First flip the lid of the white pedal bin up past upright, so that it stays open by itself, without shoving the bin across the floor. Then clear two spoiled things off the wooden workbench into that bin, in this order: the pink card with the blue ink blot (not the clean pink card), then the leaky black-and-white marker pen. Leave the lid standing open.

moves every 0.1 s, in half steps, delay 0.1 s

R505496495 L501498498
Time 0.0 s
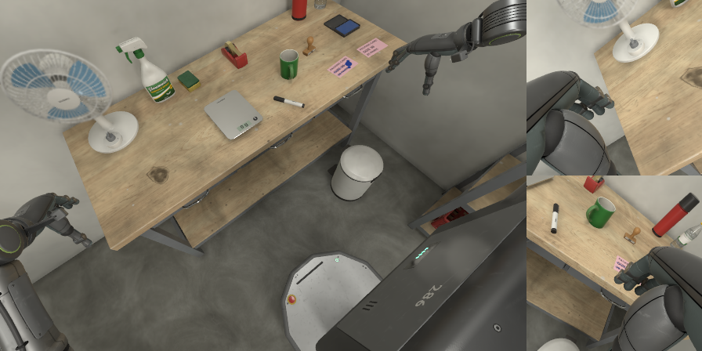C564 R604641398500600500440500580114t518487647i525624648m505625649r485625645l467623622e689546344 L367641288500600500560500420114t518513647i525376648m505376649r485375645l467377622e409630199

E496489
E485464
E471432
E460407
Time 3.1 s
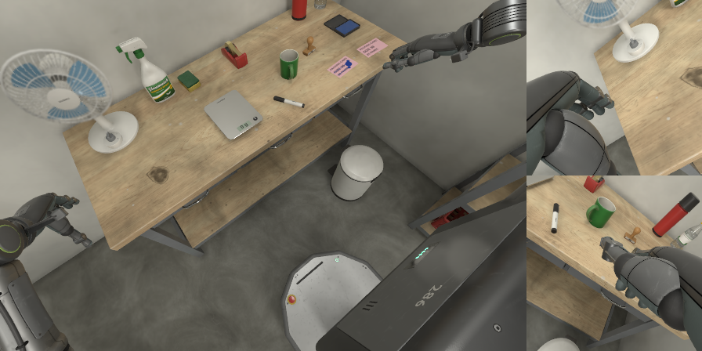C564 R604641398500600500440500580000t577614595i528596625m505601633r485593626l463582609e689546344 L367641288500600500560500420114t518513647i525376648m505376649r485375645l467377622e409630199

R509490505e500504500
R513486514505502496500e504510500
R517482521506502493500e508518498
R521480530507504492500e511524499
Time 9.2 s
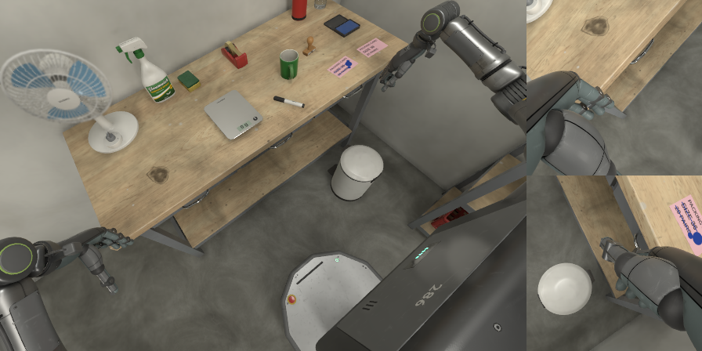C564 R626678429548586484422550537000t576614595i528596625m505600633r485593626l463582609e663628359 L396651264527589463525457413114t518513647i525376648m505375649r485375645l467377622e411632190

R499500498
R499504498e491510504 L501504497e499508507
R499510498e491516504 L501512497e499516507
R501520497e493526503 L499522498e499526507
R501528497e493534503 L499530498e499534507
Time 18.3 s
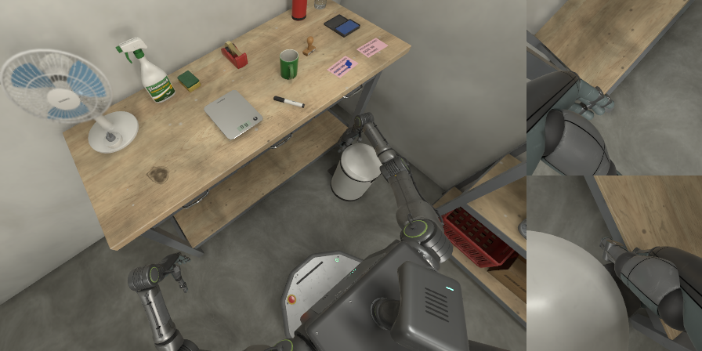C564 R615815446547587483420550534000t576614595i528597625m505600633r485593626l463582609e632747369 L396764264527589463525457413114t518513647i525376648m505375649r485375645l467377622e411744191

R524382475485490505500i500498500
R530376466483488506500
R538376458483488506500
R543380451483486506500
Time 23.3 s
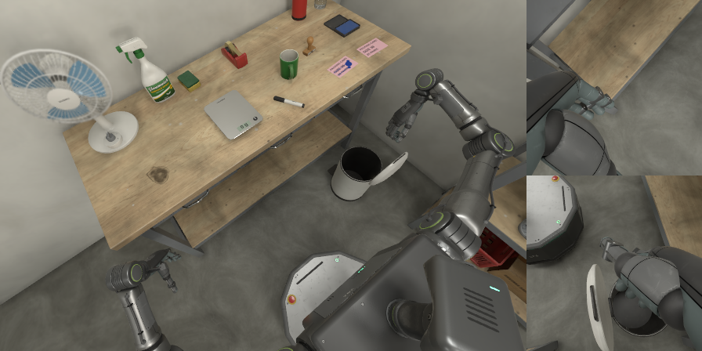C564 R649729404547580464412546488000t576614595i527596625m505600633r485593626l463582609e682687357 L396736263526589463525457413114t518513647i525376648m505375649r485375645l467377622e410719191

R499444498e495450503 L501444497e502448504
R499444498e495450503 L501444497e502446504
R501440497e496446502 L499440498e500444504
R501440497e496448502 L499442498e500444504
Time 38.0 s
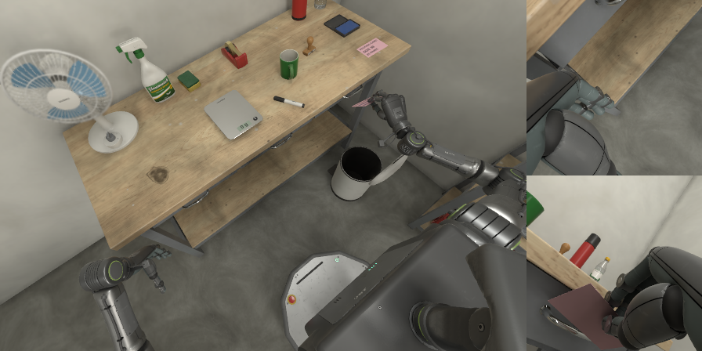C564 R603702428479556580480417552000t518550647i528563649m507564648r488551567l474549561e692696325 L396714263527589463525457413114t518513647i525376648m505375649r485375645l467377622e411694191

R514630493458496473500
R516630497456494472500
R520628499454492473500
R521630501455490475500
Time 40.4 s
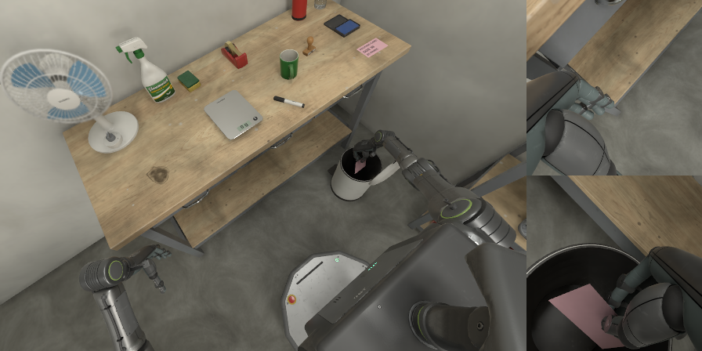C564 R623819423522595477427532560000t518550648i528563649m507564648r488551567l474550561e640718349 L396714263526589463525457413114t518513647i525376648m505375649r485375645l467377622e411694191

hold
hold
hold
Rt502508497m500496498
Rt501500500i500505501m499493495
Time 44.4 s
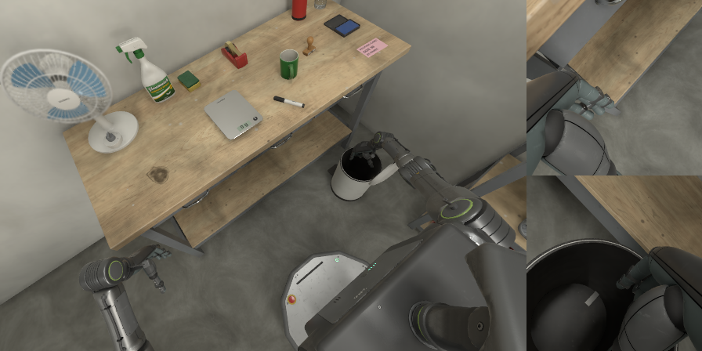C564 R623821423522595478427532560080t518488647i518619649m508552588r488548579l474547571e636718351 L396714263527589463525457413114t518513647i525376648m505375649r485375645l467377622e411694191

R466406494497468512500t500504501i500499500
R457382489498462514500t500507502i500494502m500500498r500500498l501500499
R451366486501458515500t500502500i500498500m499500500r500500501l501500500
R448360485502458514500t500503499i500497499m500500501r500500501
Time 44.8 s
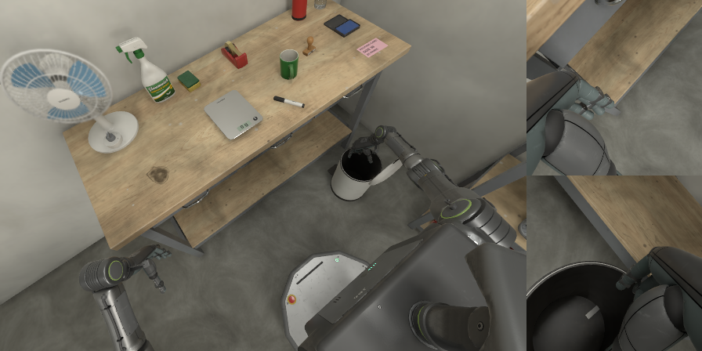C564 R618808423520596480416527547072t518494649i518616650m507552587r488548578l475547570e644717348 L396714263527589463525457413114t518513647i525376648m505375649r485375645l467377622e411694191

R448358483502456514500i500499499r500500501
R449358482504458514500t500503499i500497499
R450358479504458514500t500505500i500495500
R451358477506458513500t500506500i500494500
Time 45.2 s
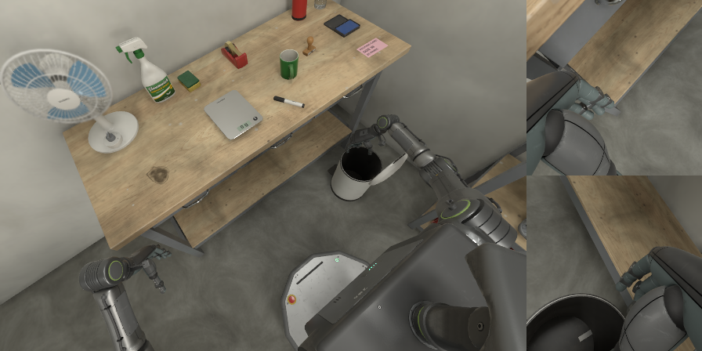C564 R610786421517598488406520527067t518498648i518612649m508552589r488548579l475547571e653714347 L396714263527589463525457413114t518513647i525376648m505375649r485375645l467377622e411694191

R450360475505458511500t500506500i500494500
R448360474507460510500t500507500i500494500
R447360472507460510500t500506500i500494500
R447360472507460510500t500507500i500494500
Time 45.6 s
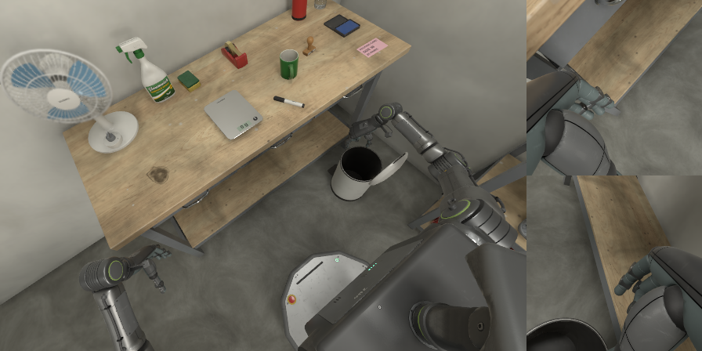C564 R602764417514599495401514506055t518506648i518604649m508552589r488548579l475547571e659708349 L396714263527589463525457413114t518513647i525376648m505375649r485375645l467377622e411694191

R447360472507460510500i500494500
R447362472508460507500t500506500i500494500
R445362473508462507500t500505500i500494500
R442362472508462507500t500506500i500495500
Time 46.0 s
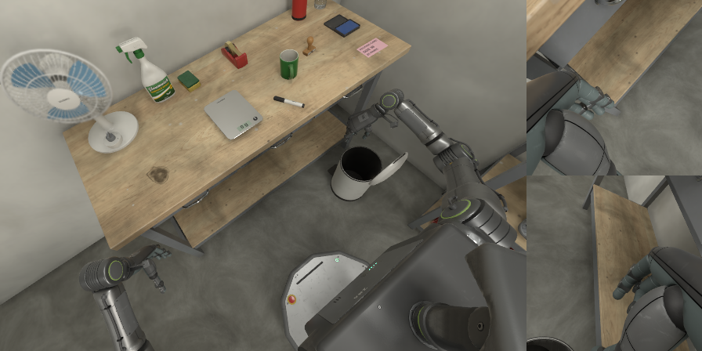C564 R593742413510599503402510485043t518513648i518597649m508552589r488548579l475547571e662701353 L396714263527589463525457413114t518513647i525376648m505375649r485375645l467377622e411694191

R440362476511462508500i500495500
R438364476511462508500t500505500i500495500
R435366480511462508500i500495500
R434368483511464510500t500504500i500495500
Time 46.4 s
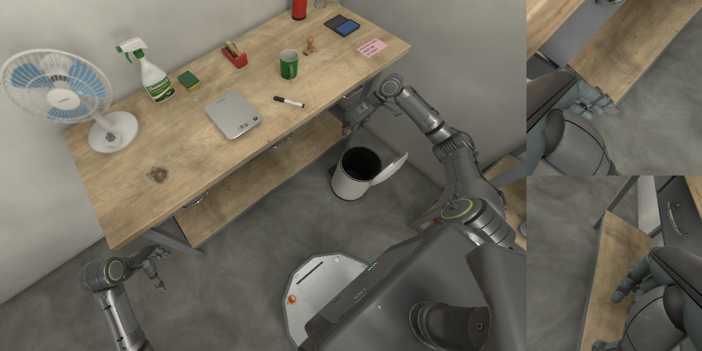C564 R583721410504599510407508465034t518519648i518590649m508552589r488548579l475547571e659693360 L396714263527589463525457413114t518513647i525376648m505375649r485375645l467377622e411694191

R430370487511464510500t500504500i500497500
R427374490512464512500
R420378494513464514500t499500500
R413384499514466515500t500504500i500495500m500500498r500500499l500500499
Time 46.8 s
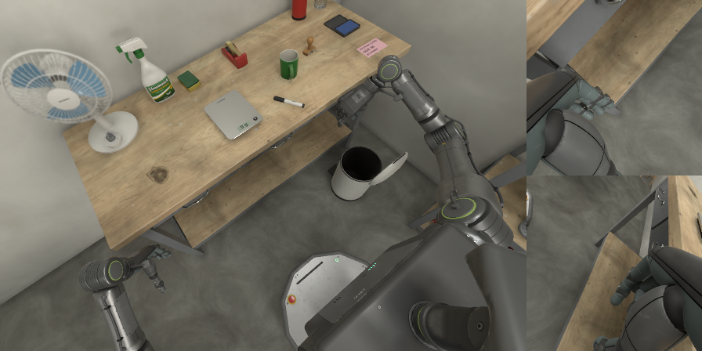C564 R571701408496598517415506447028t518523648i518587649m508552589r488548579l475547571e650686369 L396714263526589463525457413114t518513647i525376648m505375649r485375645l467377622e411694191

R406392507514466515500t500501500i500499500m499500500r500500499l500500501
R396402514513466518500t500501500i500499500m500500501l500500501
R389416522512466516500i500502500m500500501r500500501
R380432528510466517500t500501500
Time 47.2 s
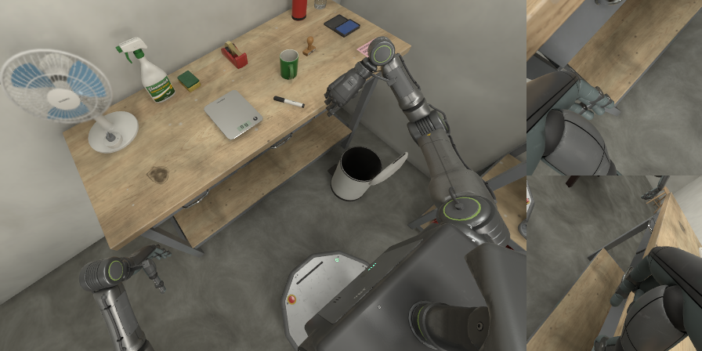C564 R556684410483596522426503433026t518525648i518585649m507552589r488548578l475547571e634681377 L396714263526589463525457413114t518513647i525376648m505375649r485375645l467377622e411694191

R373450536510468515500
R369468540508468516500
R366484544507468514500
R368496545505468511500
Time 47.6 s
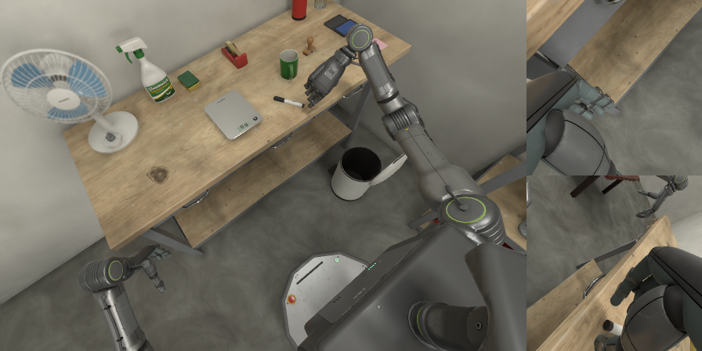C564 R535676416471593522439500420026t518525648i518586649m507552588r488548579l475547571e611677382 L396714263526589463525457413114t518513647i525376648m505375649r485375645l467377622e411694191

R386502539506472508500
R410504530504478505500
R444504518504486503500
hold
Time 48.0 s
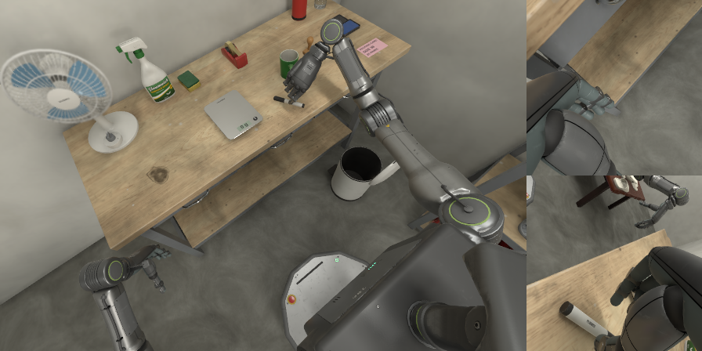C564 R516676422464591519453499412026t518525648i518586649m507552588r488548579l475547571e589670382 L396714263527589463525457413114t518513647i525376648m505375649r485375645l467377622e411694190

R495500503503498501500
hold
hold
hold
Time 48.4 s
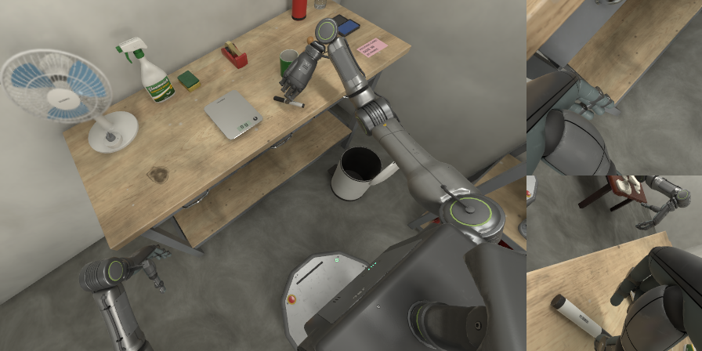C564 R514677423463591519454500411026t518525648i518586649m507552588r488548579l475547571e585667382 L396714263527589463525457413114t518513647i525376648m505375649r485375645l467377622e411694190

hold
R504500500
hold
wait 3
R501516502499502498500t500503500i500497500
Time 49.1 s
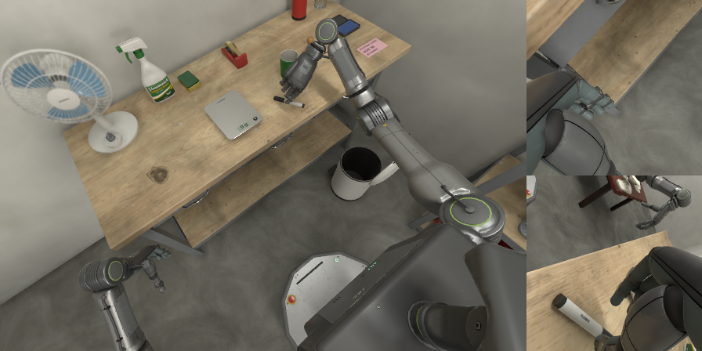C564 R514677423463591519454500411026t518525648i518586649m507552588r488548579l475547571e585668382 L396714263527589463525457413114t518513647i525376648m505375649r485375645l467377622e411694190

R499532507499504498500r500500499l500500499
R499546507498504496500t500507499i500493499m500500497r500501497l500500498
R499548507t500501500i500498500m500501500r500501500l501500500
R501538502t500503500i500497500r500500501l501500500
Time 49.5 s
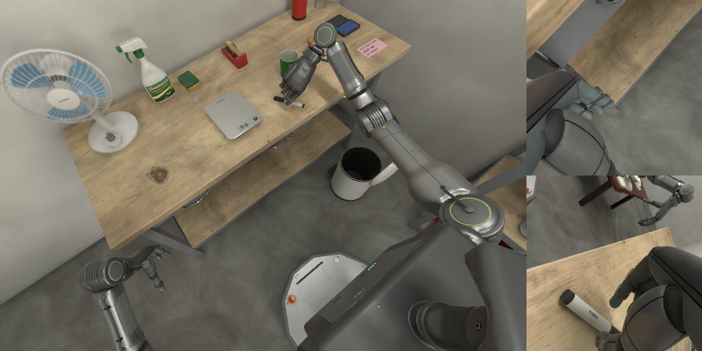C564 R514682424465592519453500412018t518530647i518581649m507552587r488548577l474547570e585669382 L396714263527589463525457413114t518513647i525376648m505375649r485375645l467377622e411694190

R503528501t500498501i500502501m500500502l500500501
R504516498i499501500
hold
hold
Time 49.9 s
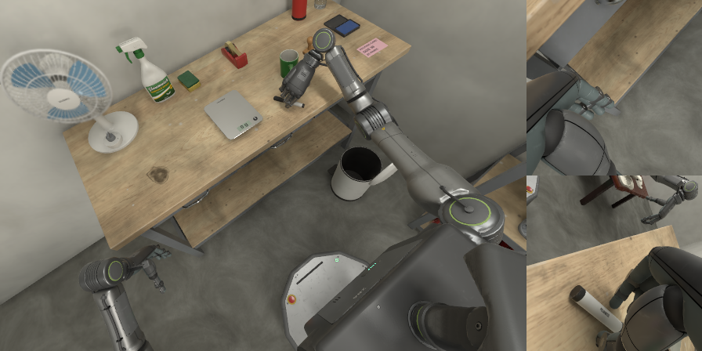C564 R514686424465592519453500412019t517530648i518581649m508552589r488548579l474547571e585672381 L396714263527589463525457413114t518513647i525376648m505375649r485375645l467377622e411694190

Rt501502500i500499500
Rt501505500i500496500
hold
Rt501506500i500495500
Rt501506500i501495500
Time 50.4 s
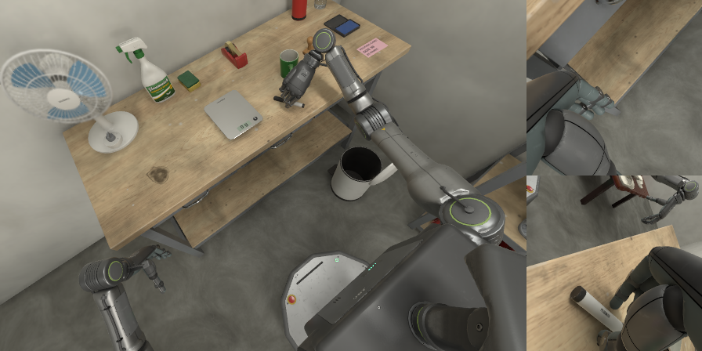C564 R514686424465592519453500412016t517532648i517580649m508552588r488548579l474547571e585672381 L396714263527589463525457413114t518513647i525376648m505375649r485375645l467377622e411694190

Ri501494500
Rt501506500i501494500
Rt501506500i501493500
Ri501492499
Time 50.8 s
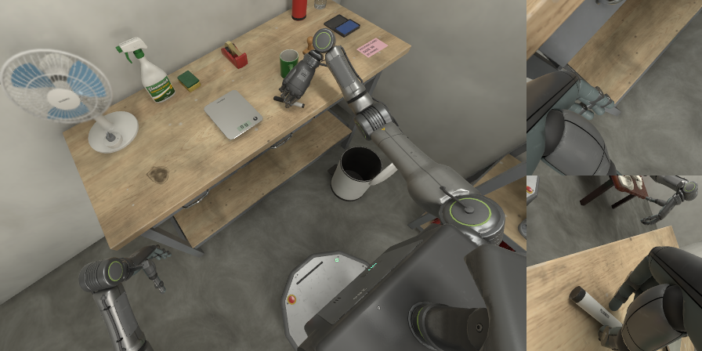C564 R514686424465592519453500412010t517538648i518578650m508552588r488548579l474547571e585672381 L396714263527589463525457413114t518513647i525376648m505375649r485375645l467377622e411694190

Rt500506500i501491499
Rt500505500i501490499
R504508503t500501499i501495499
Rt501506498i502491497m500500499r500500499l501500499
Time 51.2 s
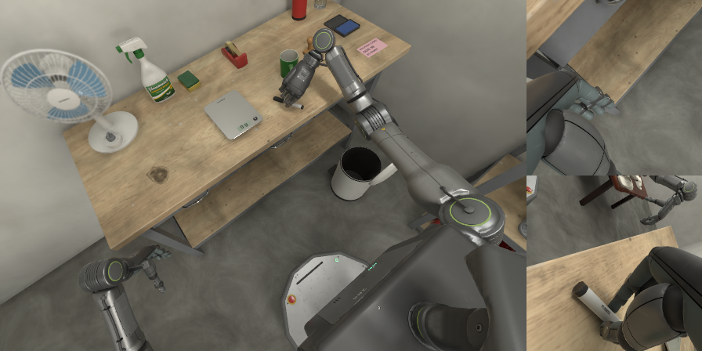C564 R514686424464592519453500412003t517543649i518574651m508552589r488548579l474547571e585672381 L396714263527589463525457413114t518513647i525376648m505375649r485375645l467377622e411694190

Rt501511496i502486495m500500496r500500496l501500497
R504506503t502514495i503483494
R504494503m500500496r500500496l501500497
R505480502m500500496r500500497l501501497
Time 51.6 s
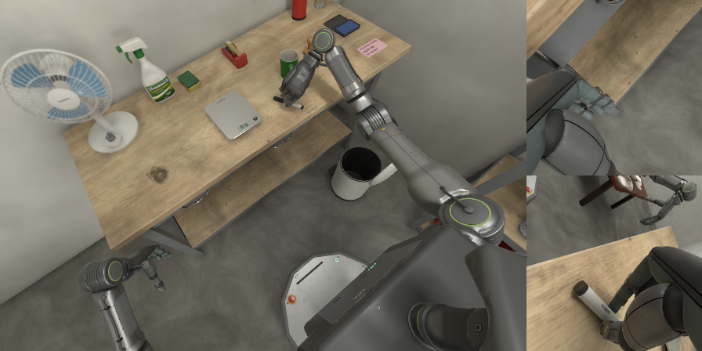C564 R514686424464592518453499412001t518544648i518573650m508552585r488548575l475547568e585672381 L396714263527589463525457413114t518513647i525376648m505375649r485375645l467377622e411694191

R505456502t501513496m500500496r500500497
R504434498t501512497i502487497m500500496r500501497l500500497
R504442498t500508498i501492498m500500496r500501497l500500497
R501464497t500507498i501493498m500500496r500501497
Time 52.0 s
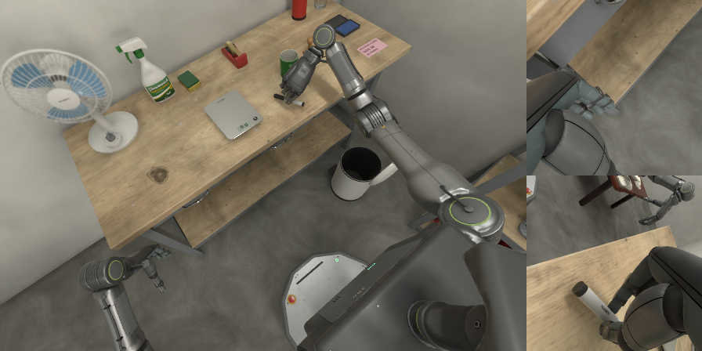C564 R514681425465592519452500412002t518543648i519572649m508552581r489548572l475548565e585669382 L396714264527589463525457413114t518513647i525376648m505375649r485375645l467377622e411694191

Rm500501497r499501498l500501498
R502496499i501493498m500501499r499502499
Rl500501500
hold
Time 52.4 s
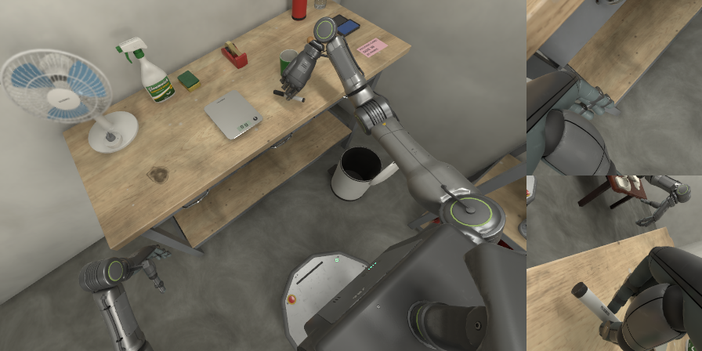C564 R514677425465592519452500412003t518542648i519572650m508553577r488550569l474549562e584666382 L396714263527589463525457413114t518513647i525376648m505375649r485375645l467377622e411694190

hold
R530494488500506500500
R560490476498512501500
R597484461496518502500
R621482451495520503500t501508497
